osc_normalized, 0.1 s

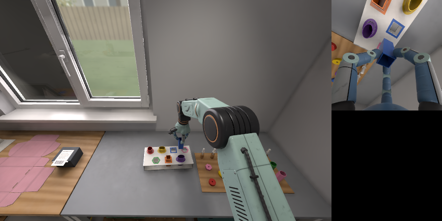R 607 134 176, 0 1 -100, 100 9 0, 30, tips 0 -22 146, 21 11 146, -21 12 146. Base. Camera 57 213 799, 81 3 -58, 4 -100 0

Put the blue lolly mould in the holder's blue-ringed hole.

[0.008, 0.087, -0.030, 0.011, 0.005, -0.010, 0.78, 0.000, 0.000, 0.000, 0.000, 0.000, 0.000, 0.000, 0.000, 0.000, 0.000, 0.000, 0.000]
